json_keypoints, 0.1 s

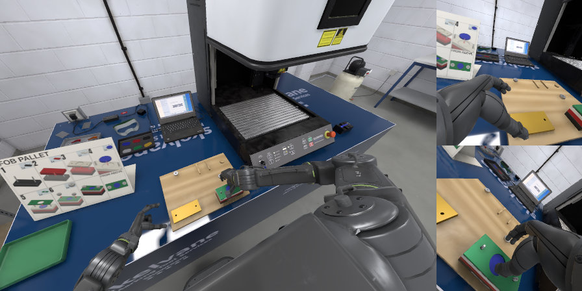R 402 -217 104, 0 0 -100, 99 10 0, 48, tips 13 9 105, 20 69 105, 5 69 105, -8 34 55, -18 32 50. L 389 87 123, 10 -78 -61, -99 -13 0, 77, tips 13 6 104, 20 -82 105, 5 -85 105, -9 -34 56, -18 -32 50. Base. Head -26 47. Camera 123 -35 722, 61 -30 -73, -44 -90 0
{"right": {"points": [402.1, -216.8, 223.9, 368.2, -220.6, 103.9, 435.7, -213.6, 103.9], "thumb": [13.1, 8.7, 104.6], "index": [19.7, 69.1, 105.3], "middle": [5.5, 69.3, 104.9], "ring": [-8.4, 33.8, 55.5], "little": [-18.2, 32.5, 49.9]}, "left": {"points": [376.6, 181.1, 196.0, 340.6, 80.6, 122.7, 437.1, 93.4, 122.4], "thumb": [12.8, 6.2, 104.3], "index": [19.8, -82.3, 105.4], "middle": [5.3, -85.2, 105.2], "ring": [-8.5, -33.7, 55.7], "little": [-18.1, -32.2, 50.5]}, "base": [0.0, 0.0, 0.000], "head": [-0.453, 0.821]}

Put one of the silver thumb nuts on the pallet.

{"right": {"points": [428.7, -192.6, 226.2, 397.9, -201.9, 106.2, 459.1, -183.8, 106.1], "thumb": [13.1, 9.8, 104.6], "index": [19.8, 66.1, 105.3], "middle": [5.5, 67.3, 104.9], "ring": [-7.4, 33.8, 55.5], "little": [-17.2, 32.7, 50.4]}, "left": {"points": [379.8, 135.9, 182.7, 345.0, 35.4, 111.4, 433.9, 44.8, 110.8], "thumb": [12.8, -0.8, 105.3], "index": [19.8, -79.3, 105.4], "middle": [5.3, -81.9, 105.2], "ring": [-8.6, -33.9, 55.6], "little": [-18.1, -33.2, 49.5]}, "base": [0.1, 0.0, 0.000]}
